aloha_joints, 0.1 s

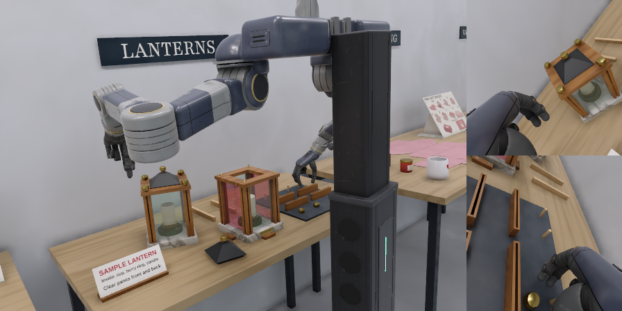R joints 80 60 -96 38 115 -68 -106, 393 -522 50, 0 0 -100, 62 78 0, 45, tips 15 17 125, 23 77 126, 6 76 125, -10 40 66, -21 39 59. L joints 94 81 -84 109 95 -63 -19, 411 340 326, 0 -1 -100, -85 52 0, 62, tips 15 -8 125, 24 -85 125, 6 -85 126, -10 -40 66, -21 -39 60. Torso joints 694. Base. Camera -525 884 591, 68 -70 -23, -73 -68 -8
[1.647, 1.417, -1.467, 1.907, 1.667, -1.101, -0.339, 0.65, 0.015, -0.008, 0.125, 0.024, -0.085, 0.125, 0.006, -0.085, 0.126, -0.010, -0.040, 0.066, -0.021, -0.039, 0.060, 1.398, 1.050, -1.670, 0.658, 2.008, -1.190, -1.848, 0.46, 0.015, 0.017, 0.125, 0.023, 0.077, 0.126, 0.006, 0.076, 0.125, -0.010, 0.040, 0.066, -0.021, 0.039, 0.059, 0.694, 0.000, 0.000, 0.000]

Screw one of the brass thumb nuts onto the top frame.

[1.647, 1.416, -1.467, 1.906, 1.666, -1.101, -0.339, 0.65, 0.015, -0.007, 0.125, 0.024, -0.085, 0.125, 0.006, -0.085, 0.126, -0.010, -0.040, 0.066, -0.021, -0.039, 0.059, 1.362, 1.029, -1.676, 0.587, 2.036, -1.181, -1.900, 0.42, 0.015, 0.023, 0.124, 0.023, 0.075, 0.125, 0.006, 0.074, 0.124, -0.010, 0.040, 0.065, -0.021, 0.040, 0.059, 0.695, 0.000, 0.000, 0.000]
